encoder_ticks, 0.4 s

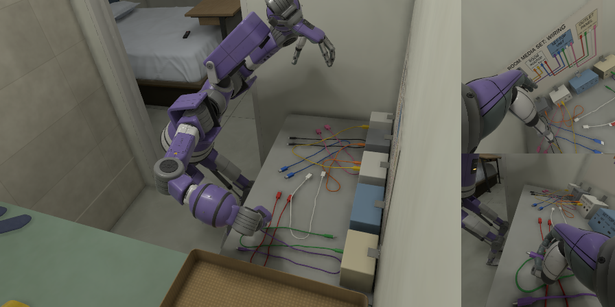R joints 133 86 -114 80 132 -89 -75, 361 -443 54, -34 9 -94, 33 94 -3, 0, tips 18 35 106, 19 56 108, 6 44 63, -10 43 55. L joints 158 2 -62 66 77 -115 61, 482 -55 482, 0 0 -100, -100 0 0, 96, tips 15 12 123, 21 -106 124, 4 -106 125, -13 -107 122. Torso joints 354. Base. Camera 724 -1151 1015, -38 69 -62, 91 38 -15
3563,3025,749,2955,3547,1038,1196,0,18,35,106,19,56,108,6,44,63,-10,43,55,3842,2069,1343,2796,2921,740,2739,96,15,12,123,21,-106,124,4,-106,125,-13,-107,122,354,0,0,2048

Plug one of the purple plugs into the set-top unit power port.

3573,3071,785,3066,3509,1172,1440,0,19,42,102,20,48,103,6,44,64,-10,42,56,3842,2068,1343,2796,2921,740,2739,96,15,12,123,21,-106,124,4,-106,125,-13,-107,122,354,0,0,2048
